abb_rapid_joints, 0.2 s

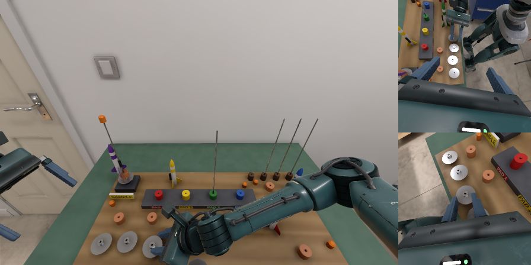R joints 71 20 -111 118 26 -40 -129, 308 108 69, 18 68 -71, 96 -27 -1, 31. L joints 96 92 -96 111 135 -88 92, 310 321 258, -19 -68 -70, -96 26 1, 110. Torso joints 412. Base. Head 0 35. Camera 117 -1 577, 82 -1 -57, -1 -100 0
T_ROB_R: MoveAbsJ [71.0,19.6,-111.5,117.7,26.2,-39.9,-129.4], vmax, fine, tool0;
T_ROB_R: g_MoveTo 31.4;
T_ROB_L: MoveAbsJ [95.6,92.1,-95.8,110.5,135.0,-88.0,92.4], vmax, fine, tool0;
T_ROB_L: g_MoveTo 110.0;
Set_torso [411.8];
Set_base [0.0,0.0,0.0];
Set_head [-0.5,35.0];

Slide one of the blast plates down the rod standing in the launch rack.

T_ROB_R: MoveAbsJ [70.9,19.3,-111.5,117.3,26.2,-39.8,-129.5], vmax, fine, tool0;
Set_base [-0.1,0.1,0.0];
